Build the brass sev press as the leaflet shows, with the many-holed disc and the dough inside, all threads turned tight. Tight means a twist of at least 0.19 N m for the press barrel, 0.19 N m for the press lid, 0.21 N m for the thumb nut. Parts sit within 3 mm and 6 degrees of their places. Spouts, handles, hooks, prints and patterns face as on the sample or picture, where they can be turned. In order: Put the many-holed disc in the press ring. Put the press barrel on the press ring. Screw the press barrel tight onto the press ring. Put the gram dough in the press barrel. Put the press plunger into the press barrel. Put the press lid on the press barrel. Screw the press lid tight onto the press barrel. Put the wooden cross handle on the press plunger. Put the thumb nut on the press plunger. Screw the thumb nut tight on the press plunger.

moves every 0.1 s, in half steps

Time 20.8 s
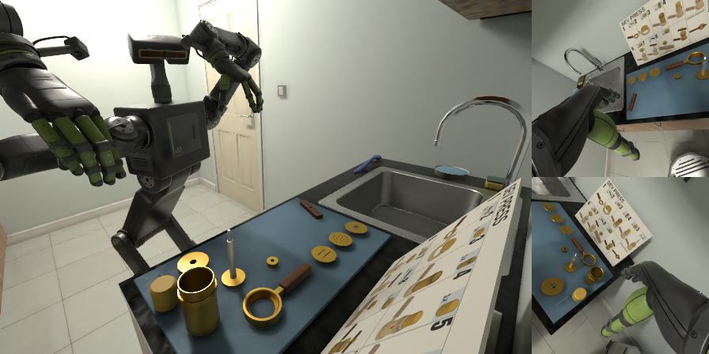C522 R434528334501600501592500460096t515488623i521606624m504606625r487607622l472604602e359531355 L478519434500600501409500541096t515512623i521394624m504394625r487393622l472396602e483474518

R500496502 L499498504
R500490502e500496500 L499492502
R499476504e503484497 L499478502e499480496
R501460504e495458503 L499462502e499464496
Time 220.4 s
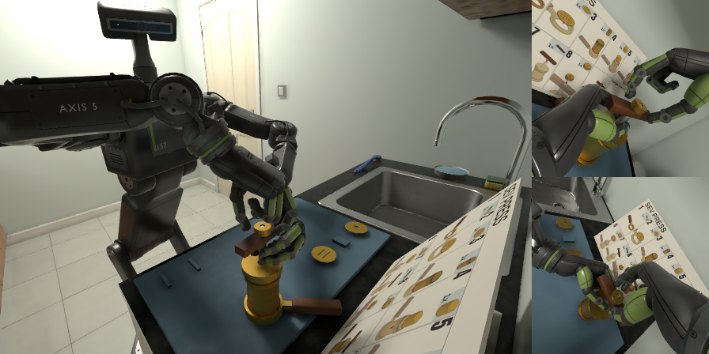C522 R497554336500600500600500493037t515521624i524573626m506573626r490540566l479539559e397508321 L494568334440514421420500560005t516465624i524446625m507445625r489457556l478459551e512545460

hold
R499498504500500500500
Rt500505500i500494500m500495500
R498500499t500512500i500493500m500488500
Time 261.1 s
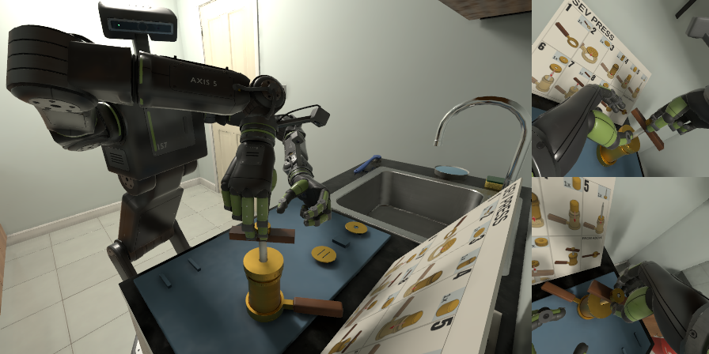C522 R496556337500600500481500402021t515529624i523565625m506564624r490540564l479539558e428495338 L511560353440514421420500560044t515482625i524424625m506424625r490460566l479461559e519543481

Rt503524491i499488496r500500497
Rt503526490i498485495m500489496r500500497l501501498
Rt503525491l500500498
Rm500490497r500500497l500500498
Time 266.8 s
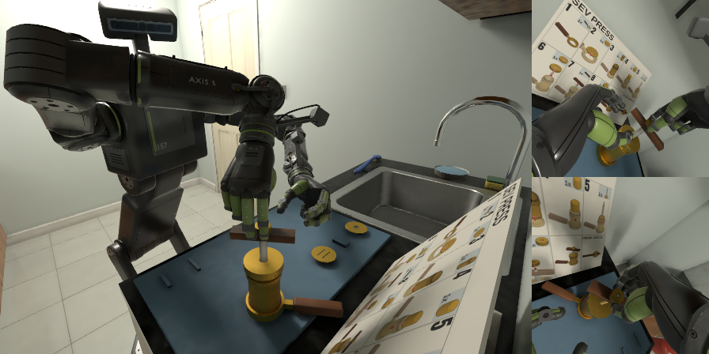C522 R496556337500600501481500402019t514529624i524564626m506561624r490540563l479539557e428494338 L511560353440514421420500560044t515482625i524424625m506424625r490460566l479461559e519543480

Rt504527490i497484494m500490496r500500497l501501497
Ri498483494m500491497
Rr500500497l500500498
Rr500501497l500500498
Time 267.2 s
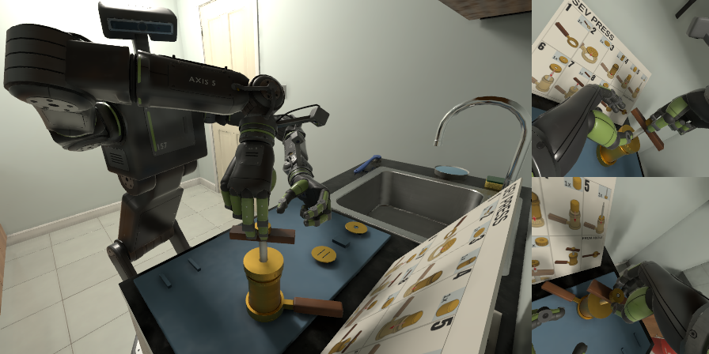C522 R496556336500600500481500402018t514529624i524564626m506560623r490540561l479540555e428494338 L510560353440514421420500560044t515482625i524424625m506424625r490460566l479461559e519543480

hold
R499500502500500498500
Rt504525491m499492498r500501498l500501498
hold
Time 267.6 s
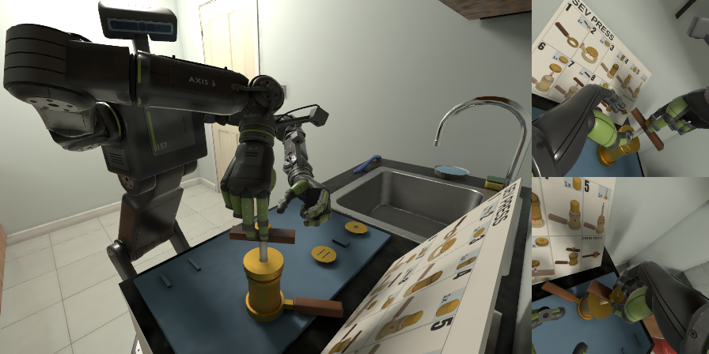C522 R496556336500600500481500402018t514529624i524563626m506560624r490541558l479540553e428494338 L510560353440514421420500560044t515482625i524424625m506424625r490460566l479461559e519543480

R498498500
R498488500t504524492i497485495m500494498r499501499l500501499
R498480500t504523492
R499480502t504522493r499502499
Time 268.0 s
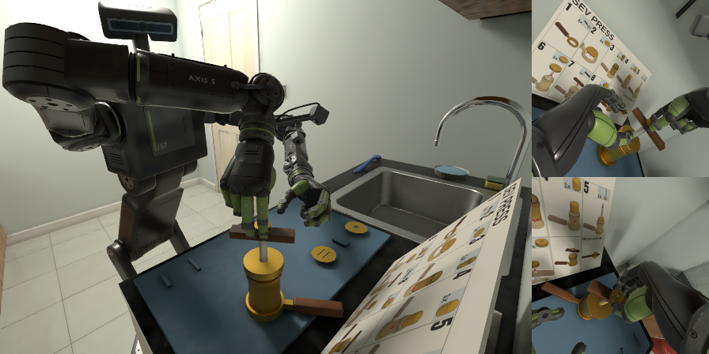C522 R496555336500600500481500402018t514529624i524564626m506560624r490542556l478541551e428494338 L511560352440514421420500560044t515482625i524424625m506424625r490460566l479461559e519543480

Rt504518495i498487496m500496499
R499490502
R499492502
hold
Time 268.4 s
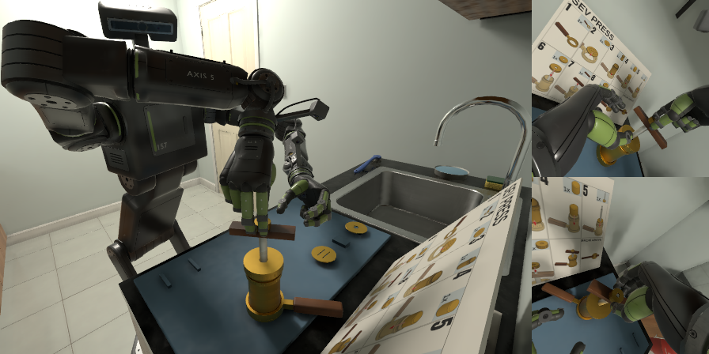C522 R496553336500600500481500402018t515529624i524564626m506560625r490543556l478542551e427493338 L510560353440514421420500560044t515482625i524424625m506424625r490460566l479461559e519543481

Rt503517495m500497499
R499496502504500499500t502516495
R499494502512498497500i498487496
R499494502514498497500
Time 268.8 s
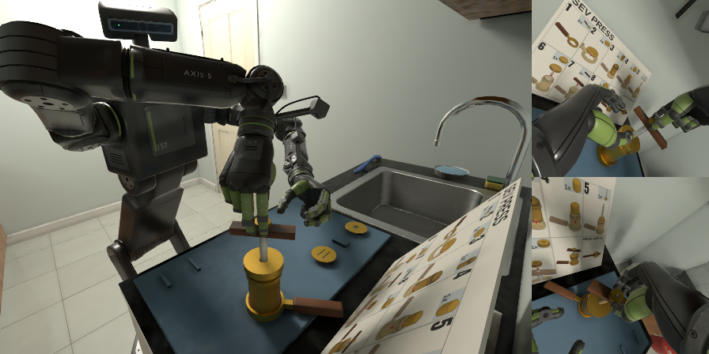C522 R496553336501600505482505402019t514529624i524564626m506561625r490543556l478542551e426494337 L511560352440514421420500560044t515482625i524424625m506424625r490460566l479461559e519543481

Rt503517495
R497498503
R499502502501500498500
R499502502
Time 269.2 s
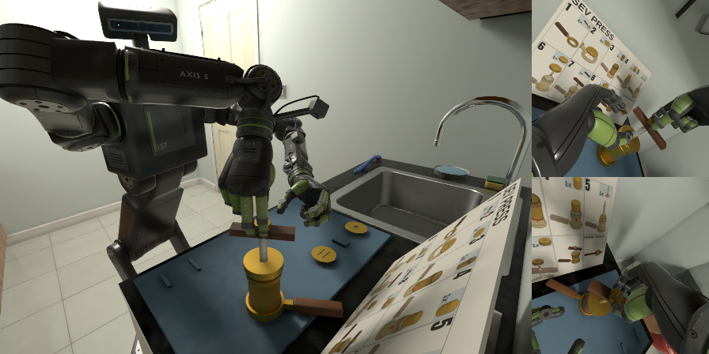C522 R496554336501600507482507402019t515529624i524564626m506561625r490543556l478542551e425494336 L510560352440514421420500560044t515482625i524424625m506424625r490460566l479461559e519543481

hold
hold
R499496504
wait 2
R499496506
hold
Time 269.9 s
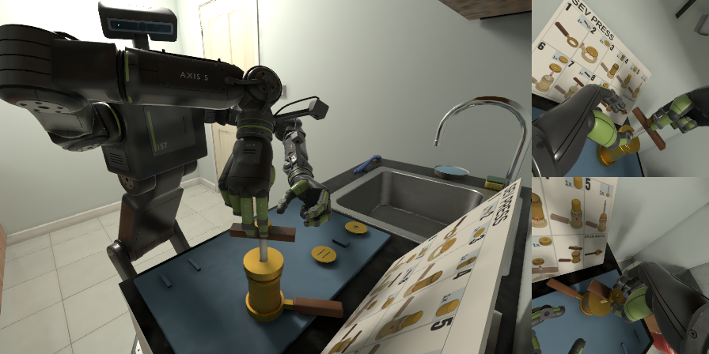C522 R496554337502600507482508402019t515529624i524564626m506561624r490543556l478542551e426495336 L510560352440514421420500560044t515482625i524424625m506424625r490460566l479461559e519543481

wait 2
R499498502500500500500t501509498i499493498m500499500
R499496502t500499500i500499500m500499500
Rt500498500i500502500m500502500
Rt500496500i500504500m500505500
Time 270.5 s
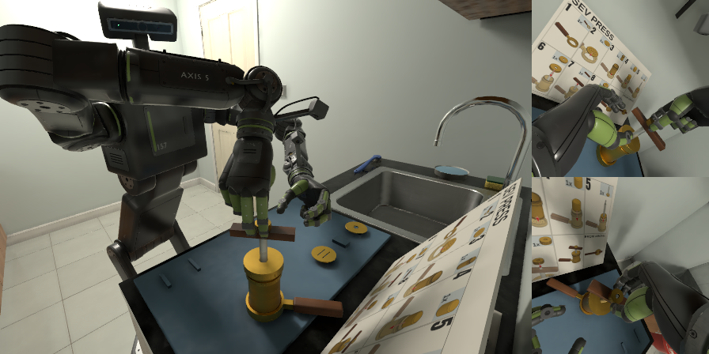C522 R496554337502600507482507402021t514527625i524565626m506561625r490543556l478542551e426495336 L510560352440514421420500560044t515482625i524424625m506424625r490460566l479461559e519543481

Rt501491499i500511499m500513500r500499502l500499501
Rt501491500i499511499m500515500r501497503l501498505
Rt500494500i500507499m500511500r500499505l500499504
Rm500504501r500499503l501498504
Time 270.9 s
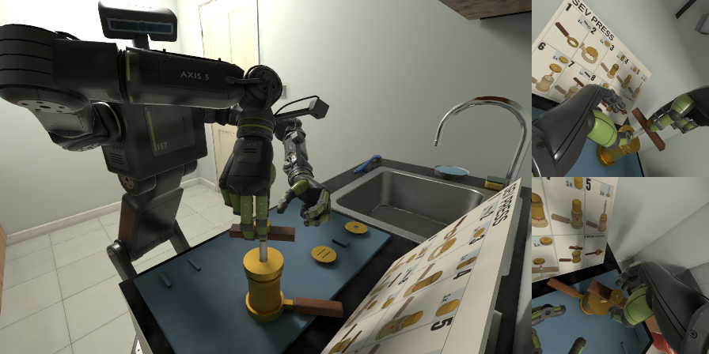C522 R496554337502600507482508402043t515518624i524576625m506576625r490541559l478540554e426495336 L511560353440514421420500560044t515482625i524424625m506424625r490460566l479461559e519543481

Ri500499500r500501505l501499505
Rr500499505
Rt500501500m500499500r500499505
hold
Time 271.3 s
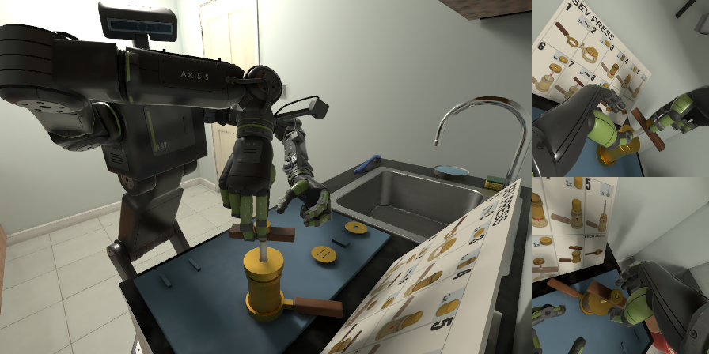C522 R496554337502600507482508402043t515518624i524575625m506576626r490540565l479539559e426495336 L510560353440514421420500560044t515482625i524424625m506424625r490460566l479461559e519543481

hold
hold
R499496504496500501500
R499490506488500503500
R500486508486500503500
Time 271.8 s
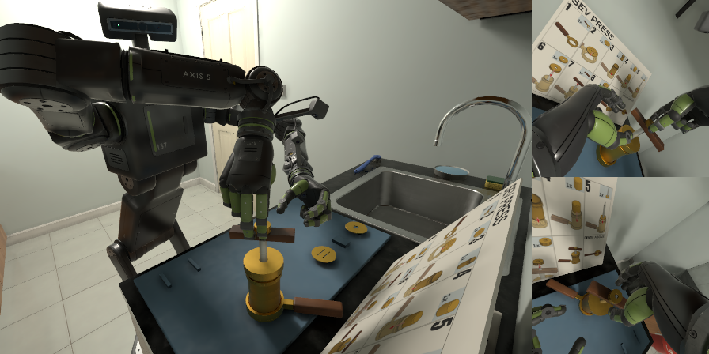C522 R496553337501600504482504402042t515518624i524575625m506575625r490540566l479539559e427494337 L510560352440514421420500560044t515482625i524424625m506424625r490460566l479461559e519543481

R497488507492500502500
R497490503
R498494500
hold
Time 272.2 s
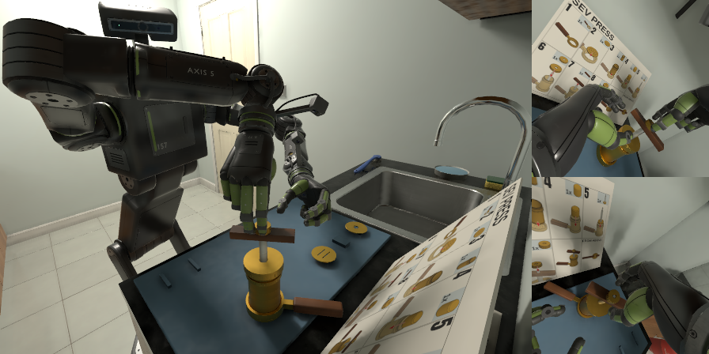C522 R496552337500600500482500402042t515518624i524575625m506575625r490540566l479539559e427493338 L511560353440514421420500560044t515482625i524424625m506424625r490460566l479461559e519543481

hold
hold
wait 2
R496498499
hold
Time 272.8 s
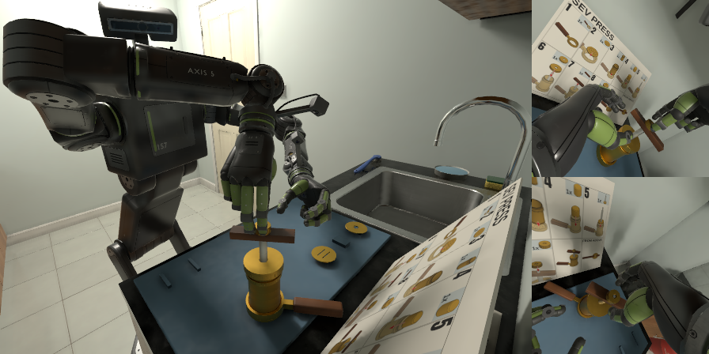C522 R496552337500600500482500402042t515518624i524575625m506575625r490540566l479539559e427493338 L511560353440514421420500560044t515482625i524424625m506424625r490460566l479461559e519543481

hold
hold
R498514499t500506500i500494500m500494500e504504501
R497528497t500512500i500488500m500488500e506510499
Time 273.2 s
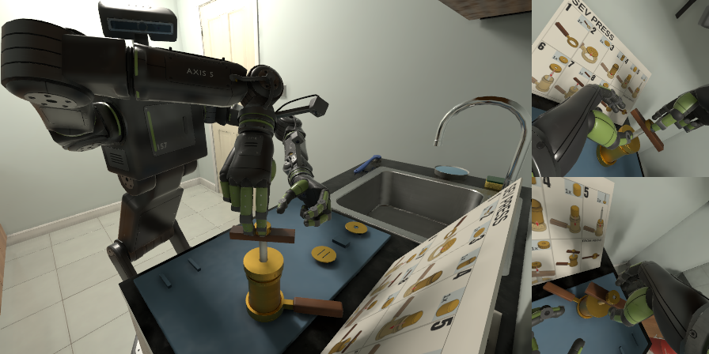C522 R496553337500600500482500402040t515519624i524574625m506574625r490540566l479539559e427493338 L510560353440514421420500560044t515482625i524424625m506424625r490460566l479461559e519543481

R498522499t500512500i500488500m500488500
R498506499t500503499i500499499m500498499
Rt501511497i499495499m500495498r500500498l500501499
Rt503522493i499491497m500492496r500500497l500500498
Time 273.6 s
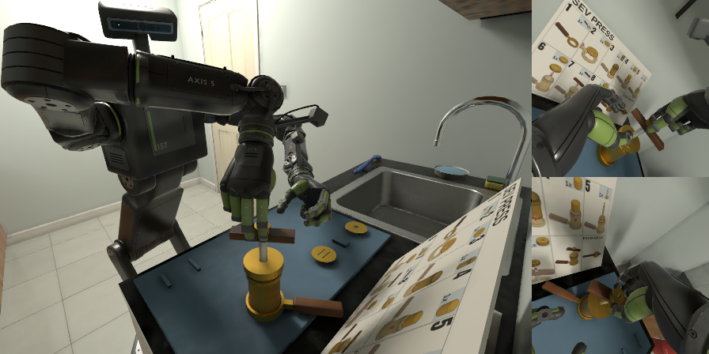C522 R496556336500600500482500402023t514527624i524566625m506565625r490540566l479539559e427494338 L511560353440514421420500560044t515482625i524424625m506424625r490460566l479461559e519543481

Rt503528490i498486496m499487495l501500497
Rm499490496r500500497l501500497
Rt504526490i498486496m499489496r500500497
Rl500500498
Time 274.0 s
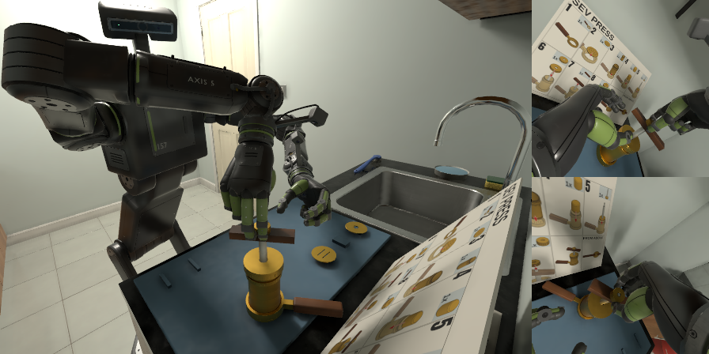C522 R496556336500600500482500402019t514530624i523565625m506562624r490540562l479539556e427494338 L511560353440514421420500560044t515482625i524424625m506424625r490460566l479461559e519543481

Rr500500497l500500498
Rl500501498
hold
Ri498485495r500501498l500501498
R498498500
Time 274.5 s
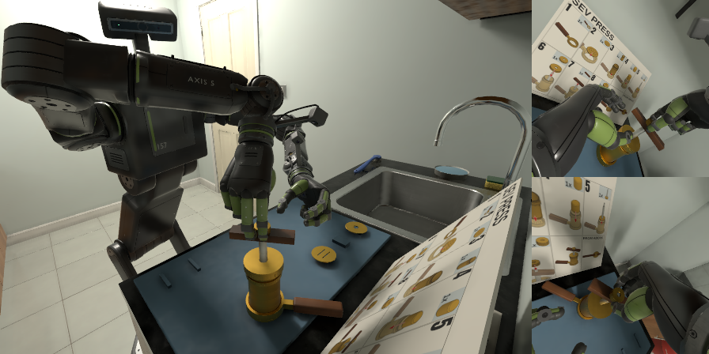C522 R496556336500600500482500402018t514530624i524565625m506562624r490540559l479540553e427494338 L510560353440514421420500560044t515482625i524424625m506424625r490460566l479461559e519543480

R498490500
R498480500t503526490m500491496r500501499l500501499
hold
R499486502
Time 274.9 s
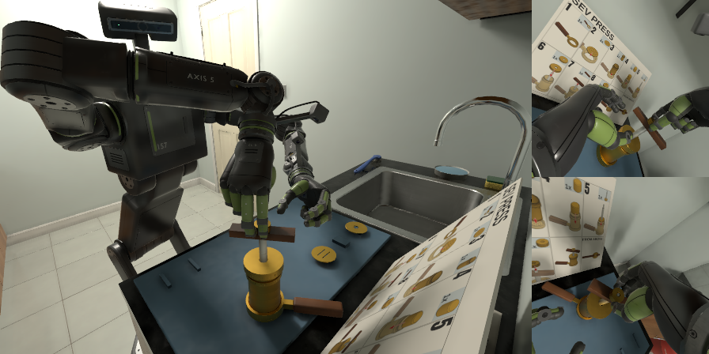C522 R496554336500600500482500402018t514530624i524565625m506561624r490541557l478541552e427494338 L511560352440514421420500560044t515482625i524424625m506424625r490460566l479461559e519543480

Rm500492497r499501499l500501499
hold
hold
R497496503506498499500
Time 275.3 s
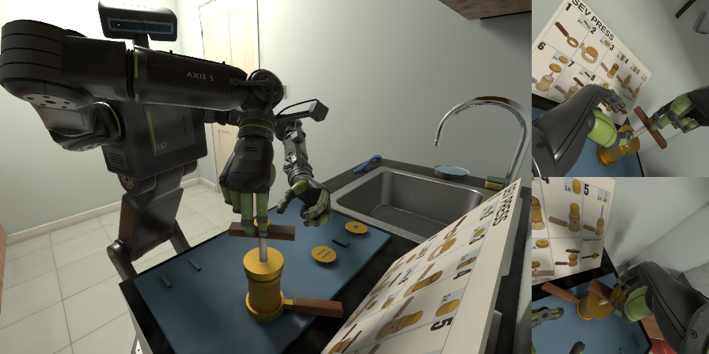C522 R496554336500600500482500402018t514530624i524565625m506561624r490542556l478542551e427493338 L510560352440514421420500560044t515482625i524424625m506424625r490460566l479461559e519543481

R497496505512498497500
hold
R497498505
R497502505
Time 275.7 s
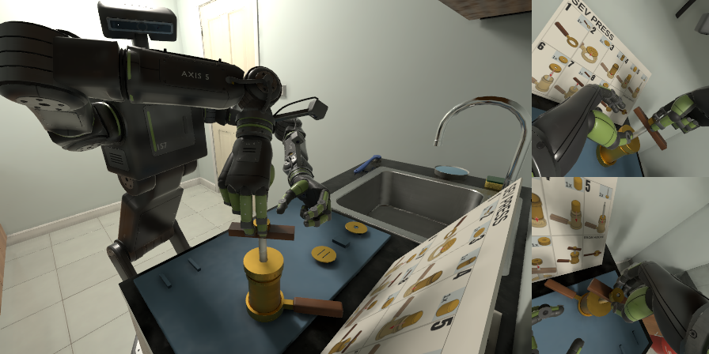C522 R496554337501600505483505402018t514530624i524565625m506561624r490542556l478542551e426494337 L510560352440514421420500560044t515482625i524424625m506424625r490460566l479461559e519543481

R499506504
hold
hold
hold
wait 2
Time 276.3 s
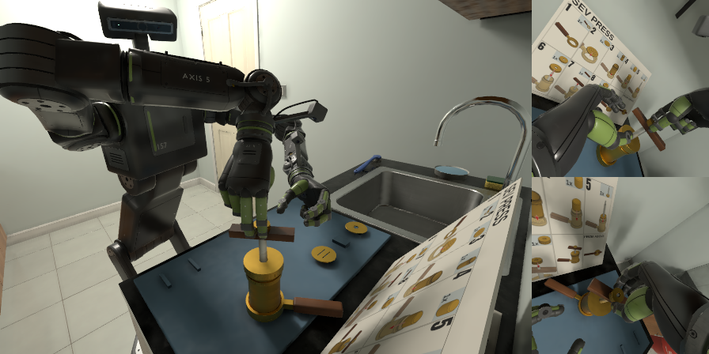C522 R496555337501600505483505402018t514530624i524565625m506561624r490542556l478542551e426494337 L510560352440514421420500560044t515482625i524424625m506424625r490460566l479461559e519543481

R498500500t504521493i498488496m500495499r500501499
Rt503516495i498490497m500497500
Rt503513496i498491497m500499500
R498498500t502511497i499492498m500500501
Rt502510498i499493498m500501501
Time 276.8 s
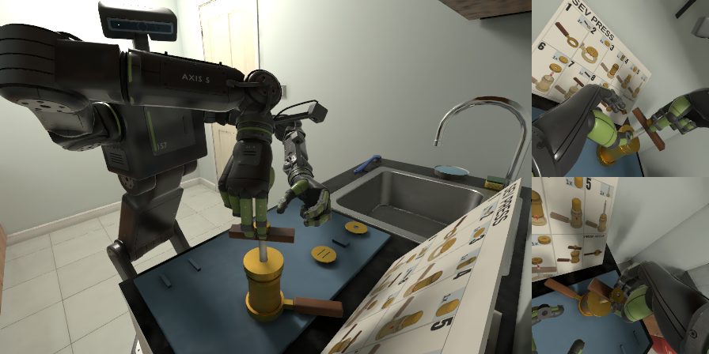C522 R496555336501600505483505402019t515529624i524566625m506561624r490543556l478542551e426494337 L510560353440514421420500560044t515482625i524424625m506424625r490460566l479461559e519543481

Rt502509498i499493498
Rt501506499i499495499
Rt500502499i500498499
Rt500499500i500501500m500501500
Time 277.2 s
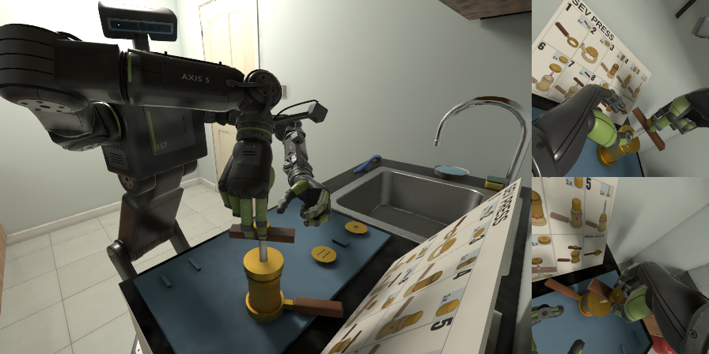C522 R496555336501600505483505402021t514528624i524566625m506563625r490543556l478542551e426495336 L511560353440514421420500560044t515482625i524424625m506424625r490460566l479461559e519543481

Rt500497500i500503500m500503500
Rt500496499i500506500m500505499
Rt500490499i500510500m500512500r500499504l501498503
Rt500490500i500507500m500510501r500499503l500499503
